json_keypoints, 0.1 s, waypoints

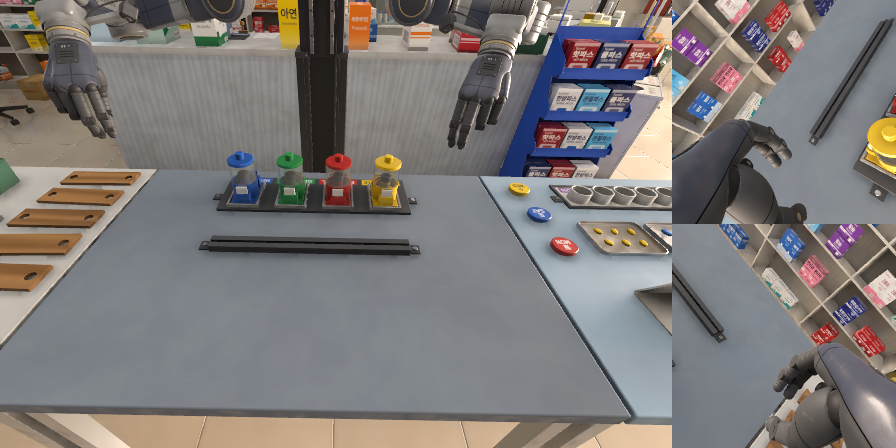R 414 -387 203, 0 0 -100, 94 33 0, 26, tips 14 27 124, 24 67 125, 6 67 125, -10 40 66, -21 39 60. L 407 283 194, 0 0 -100, -88 47 0, 49, tips 15 -15 124, 24 -79 125, 6 -79 126, -10 -40 66, -22 -39 59. Base. Camera 982 36 445, -77 1 -64, 0 100 2
{"right": {"points": [413.8, -387.0, 322.5, 392.6, -394.4, 202.4, 435.7, -379.3, 202.6], "thumb": [14.4, 26.7, 123.8], "index": [23.5, 67.4, 125.2], "middle": [6.3, 67.2, 124.9], "ring": [-10.1, 39.9, 66.3], "little": [-21.1, 38.7, 59.8]}, "left": {"points": [406.3, 283.5, 314.0, 376.1, 299.4, 193.8, 437.5, 267.1, 194.1], "thumb": [14.6, -14.5, 124.1], "index": [23.7, -79.1, 125.3], "middle": [5.7, -78.8, 125.7], "ring": [-10.0, -40.3, 65.7], "little": [-21.6, -39.4, 58.8]}, "base": [0.0, 0.0, 0.000]}

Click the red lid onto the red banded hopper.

{"right": {"points": [414.1, -387.4, 322.2, 392.9, -395.3, 202.1, 436.0, -379.8, 202.2], "thumb": [14.5, 26.6, 123.8], "index": [24.5, 67.4, 125.1], "middle": [6.4, 67.3, 124.9], "ring": [-10.1, 40.1, 65.6], "little": [-21.7, 39.6, 58.8]}, "left": {"points": [416.6, 330.7, 319.5, 385.8, 347.1, 199.5, 448.0, 315.1, 199.5], "thumb": [14.5, -15.3, 123.3], "index": [23.5, -79.9, 125.4], "middle": [5.7, -79.0, 125.7], "ring": [-10.1, -40.0, 65.5], "little": [-21.3, -39.5, 58.7]}, "base": [-0.2, 0.1, 0.000]}
